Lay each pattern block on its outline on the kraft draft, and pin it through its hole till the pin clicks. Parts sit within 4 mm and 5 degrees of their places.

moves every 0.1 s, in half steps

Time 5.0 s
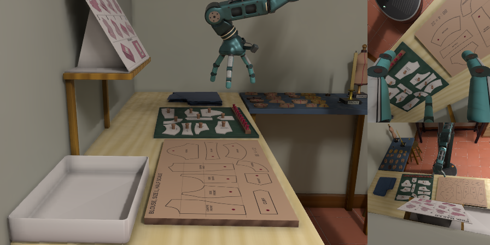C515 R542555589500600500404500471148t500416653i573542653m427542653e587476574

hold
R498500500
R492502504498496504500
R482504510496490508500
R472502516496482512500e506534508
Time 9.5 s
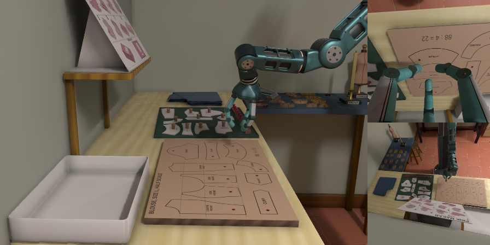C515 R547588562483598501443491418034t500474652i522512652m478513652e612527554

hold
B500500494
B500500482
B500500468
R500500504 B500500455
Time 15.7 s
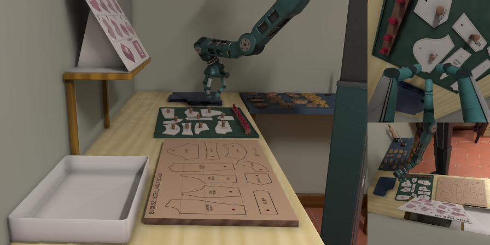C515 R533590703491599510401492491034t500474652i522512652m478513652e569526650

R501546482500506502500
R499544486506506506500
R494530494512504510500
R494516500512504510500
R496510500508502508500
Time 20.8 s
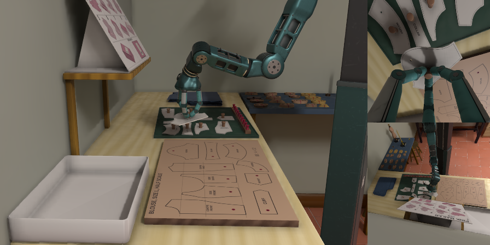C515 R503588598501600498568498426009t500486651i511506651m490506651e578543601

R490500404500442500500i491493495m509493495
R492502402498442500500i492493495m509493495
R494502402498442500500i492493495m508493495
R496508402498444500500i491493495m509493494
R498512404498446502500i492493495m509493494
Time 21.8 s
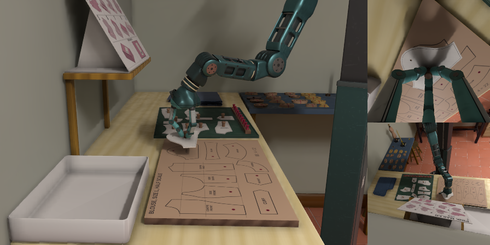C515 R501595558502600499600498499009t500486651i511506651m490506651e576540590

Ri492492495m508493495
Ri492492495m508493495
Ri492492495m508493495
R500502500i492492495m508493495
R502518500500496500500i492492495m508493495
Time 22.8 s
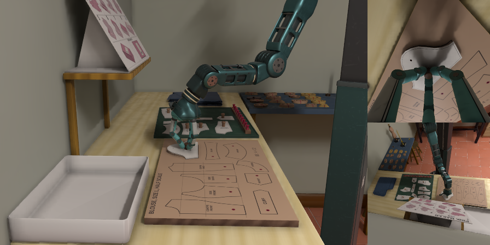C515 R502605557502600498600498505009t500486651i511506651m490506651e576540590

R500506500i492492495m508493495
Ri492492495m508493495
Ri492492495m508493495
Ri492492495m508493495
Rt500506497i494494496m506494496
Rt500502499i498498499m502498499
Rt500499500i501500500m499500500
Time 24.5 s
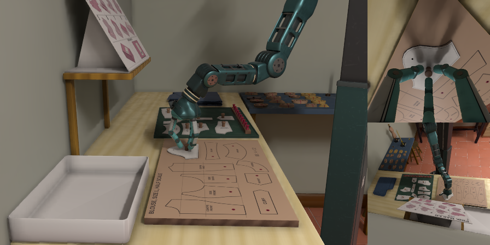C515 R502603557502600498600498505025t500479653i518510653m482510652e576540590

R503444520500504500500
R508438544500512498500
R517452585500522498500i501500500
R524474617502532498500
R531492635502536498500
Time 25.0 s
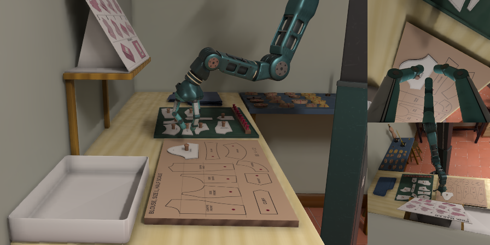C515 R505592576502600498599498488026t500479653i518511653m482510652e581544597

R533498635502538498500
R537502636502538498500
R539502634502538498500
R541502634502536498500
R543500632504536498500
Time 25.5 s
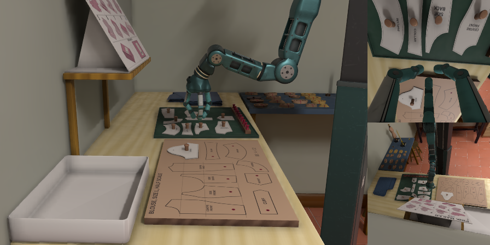C515 R515592611503600497590497456026t500479653i518511653m482510652e593548607

R547500630504538498500
R549500630502538498500
R549500630502538498500
R549500630504538498500
R549500630504538498500
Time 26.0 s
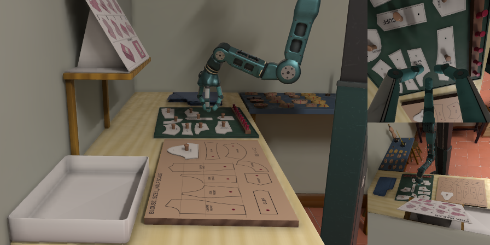C515 R528592644503600498570496429026t500479653i518511653m482510652e599549613

R549500628504538498500
R551500628504538500500
R553500630504536500500
R555500628504536500500
R557500628504538500500
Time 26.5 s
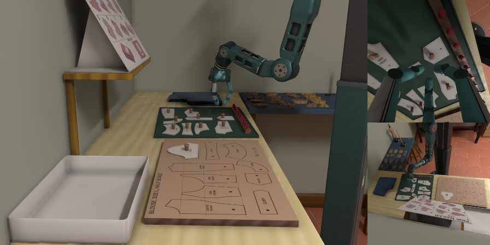C515 R542592677502600498543497410026t500479653i518511653m482510652e598548620

R561502626504538500500
R563502625504536500500
R563506619504534502500
R562510612504532502500
R554520594502528502500
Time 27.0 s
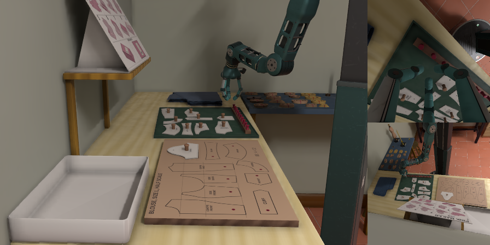C515 R558593707500600499513499401026t500479653i518511653m482510652e596545633

R543526574502520500500
R526528547502512500500
R513524527502508500500
R506516508
hold
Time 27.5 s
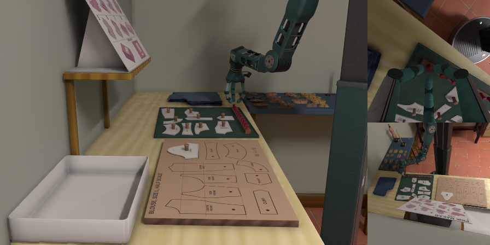C515 R563599716500600499504499400026t500479653i518511653m482510652e595543640

hold
hold
R498516500t500503500i497498500m502499500
R498530500t500505500i495497500m504498500
R498532500t500505500
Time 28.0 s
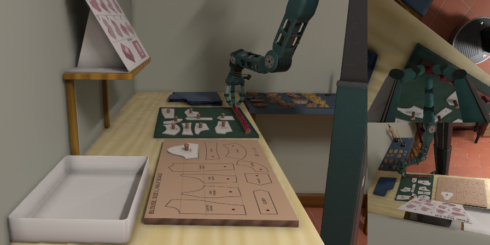C515 R563603716500600500504500400020t500482653i516509653m484509653e595543640

R498522500t500505500i495497500m504497500
R500512500t500505500i495497500m504497500
Rt500505500i495497500m504497500
Rt500504500m505497500
Rt500503498i495497497m504497497
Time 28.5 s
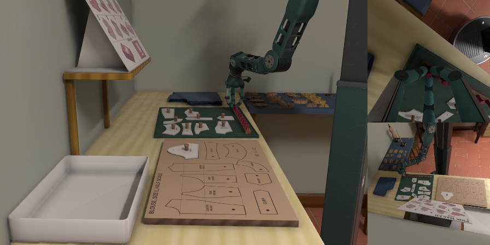C515 R563605716500600500504500400008t500488653i511506653m489506653e595542640

R500498500t500506496i491495494m508495495
R500494500t500507496i490494494m509495494
R500478500t500507496i490494494m509495495
R498460496500498500500t500507496
R487442481500494500500t500508496m510494494
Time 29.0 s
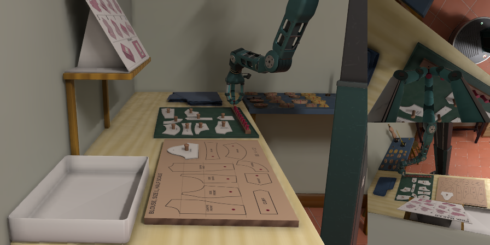C515 R563601716500600500505500400006t500489651i509505652m490506652e595543640

R469436461500490498500i490494494
R447452428500484498500i489493493
R430474401498476496500m511494494
R422492383498472496500
R423498381498470498500
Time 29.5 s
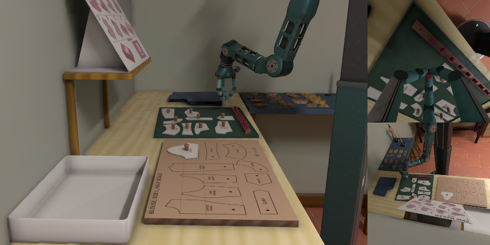C515 R549591696502600500521500402006t500489651i509505652m490506652e594546630

R425502379498470500500
R429500379496470500500
R433500377496470498500
R433500375496470500500
R435502375498470500500
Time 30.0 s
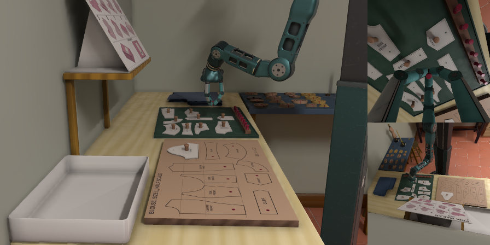C515 R530591662503600500548498413006t500489651i509505652m490506652e594548619

R437500373498470500500
R439500374496468500500
R439500374496468502500
R441500374498470502500
R441500372498470502500
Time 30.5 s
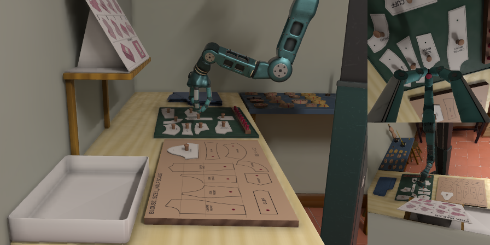C515 R514591629504600500570498429006t500489651i509505652m490506652e590547612

R443500370498470500500
R445500370498470500500
R447500370498470502500
R449500370498470502500
R451500368498470502500
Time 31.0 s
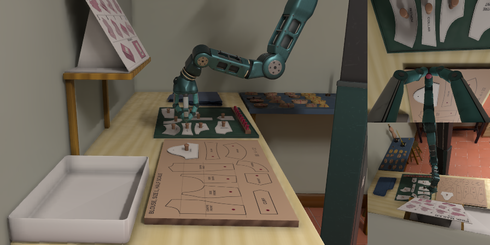C515 R500591595503600501587497450006t500489651i509505652m490506652e579543602

R455500368498470504500
R461502368498470504500
R465506375498470504500
R472510391498474504500
R479516415498480502500
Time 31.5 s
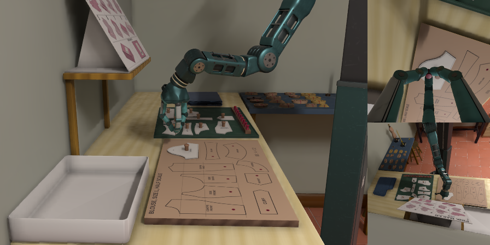C515 R491593564501600501596499474006t500489651i509505652m490506652e568535589

R488518446498486502500
R493518470498492502500
R496512488
hold
hold
hold
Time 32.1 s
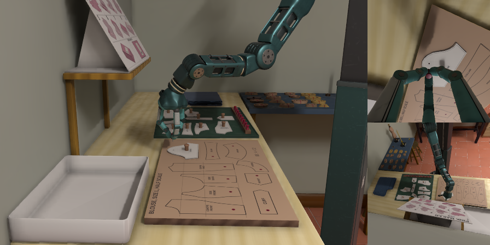C515 R490596558500600500598500479006t500489651i509505652m490506652e565532585

hold
R502516502
R502530502
R502534502
R500526500
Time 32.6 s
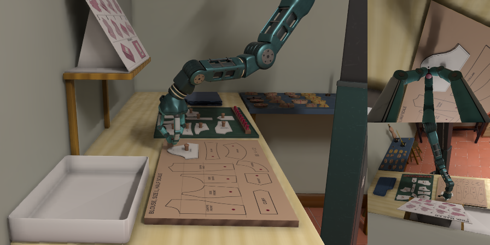C515 R490601558500600500598500478006t500489651i509505652m490506652e565532585

R500520500
R500514500
R500512500
R500510500
hold
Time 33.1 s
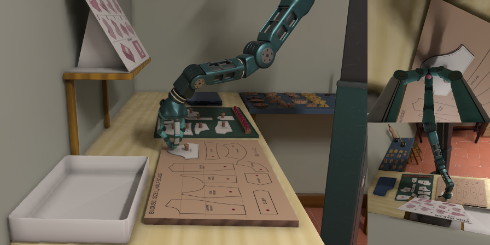C515 R490604558500600500598500478005t500489651i509505651m490506652e564531584

R502508500i490493494m511493493
hold
hold
R504512500t500510495i488492492m513492492
R504518502t500514492i482488488m518488488
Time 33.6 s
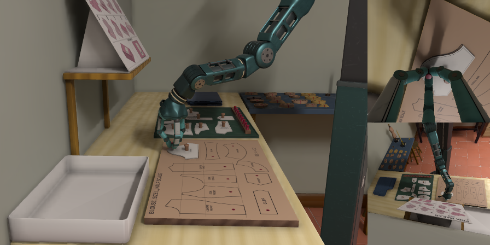C515 R490604558499600500598501478005t500489651i509505651m490506651e564531584

R506524502t500515492i482488487m519488487
R506526502i482488487m519488487
Ri482488487m519488487
R506522504
hold
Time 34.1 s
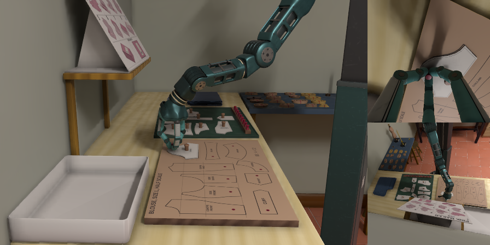C515 R490605558499600499598501479004t500490651i508505651m490506651e564531584

hold
hold
R508526504t500519488i476486482m524486482
R510530506t500520488i475485481m525485481
R510530506
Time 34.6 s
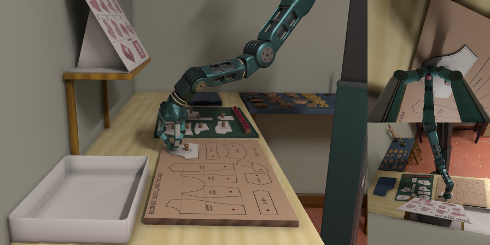C515 R490606558498600499598502479004t500490651i508505650m490506650e564531584

Rt500520488
hold
hold
R512532506
R512536506
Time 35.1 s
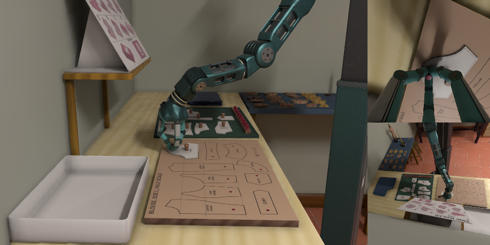C515 R490606558498600499598502479004t500490651i508505650m490506650e564531584

R512536506
hold
hold
R508522504
R506512502
R502504502
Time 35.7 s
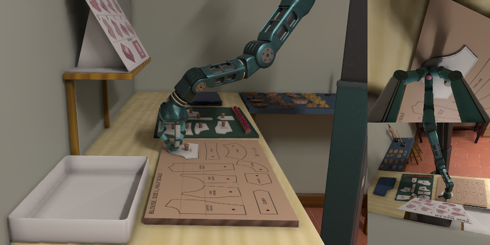C515 R490606558499600499598501478004t500490650i508505650m490506650e564531584

R500496500
R500494500
hold
hold
Rt500511494i486492491m514492491
R500498500t500500499i499500500m501500500
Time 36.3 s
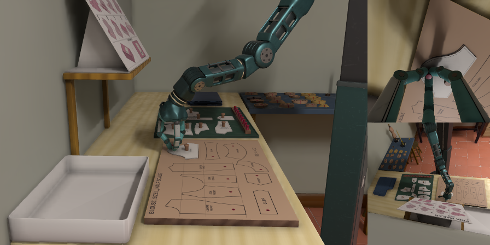C515 R490606558500600500598500478005t500490651i509505651m490506651e564531584

Rt500499500i501500500m499500500
Rt500499500i501501500m499501500
Rt500499499i501501499m499501499
Rt500498499i502501499m498501499
Rt500490500i509505500m492505500
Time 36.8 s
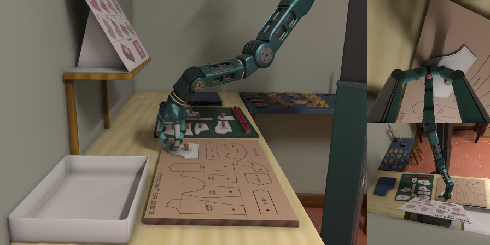C515 R490606558500600500598500478011t500487651i511507651m487507651e564531584

R500498500t500488501i511506501m490506501
R500484500
R500466504t500495501
R495446518500504500500t500498501
R490434540502508500500
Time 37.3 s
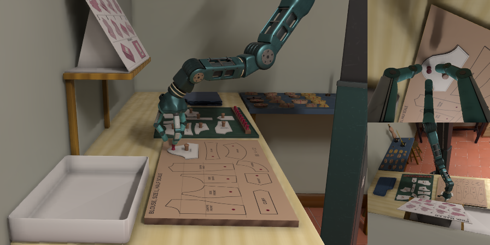C515 R489597560500600500597500477034t500475652i522513652m478513652e565532585

R485446579502516498500
R481470617502522498500
R485490642500526498500
R492498646500526498500
R496500646500526500500
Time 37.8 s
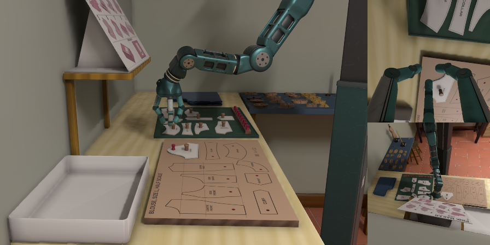C515 R486592592501600500591499458035t500474652i522513652m478513652e566536597

R498502644502524500500
R503508642502522500500
R507516634502522500500
R512526613500518502500
R513532585500514502500
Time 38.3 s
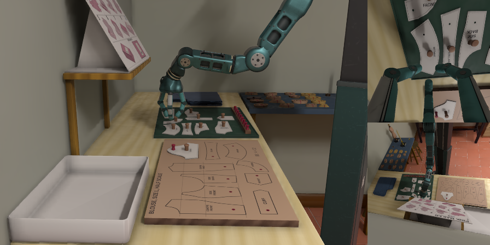C515 R487596625500600500581499442035t500474652i522513652m478513652e567537610

R510534552500508502500
R505530528
R504518510502502500500
hold
hold
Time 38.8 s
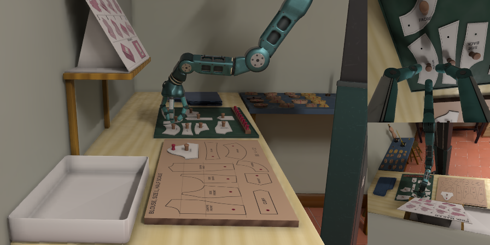C515 R489600630500600500579500439035t500474652i522513652m478513652e568538613

R500514498t500503500i498499500m501499500
R500526500t500505500i496498500m503498500
R500530500t500505500
R500526500t500505500i496498500m503498500
R500520500t500505500i496498500m503498500
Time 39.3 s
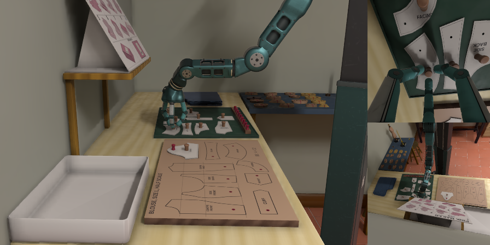C515 R489606630500600500579500439026t500480652i518511652m480511652e568538613

R500512500t500505500i496498500m503498500
Rt500505500i496498500m503498500
Rt500505500i496498500m503498500
Rt500505500i496498500m503498500
Ri496498500m504498500
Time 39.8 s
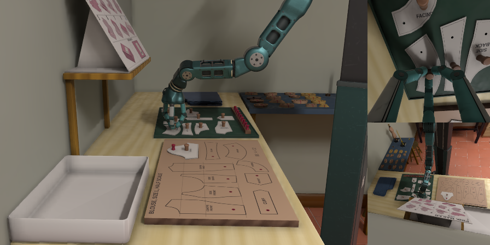C515 R489607630500600500579500439013t500488653i513507653m485509652e567537613

Ri496498500m504498500
R500498500i499500500m501500500
R500482500t500504498i495497497m504498498
R500466498t500508496i490494494m509495495
R504446490t500510495i487493492m512493493
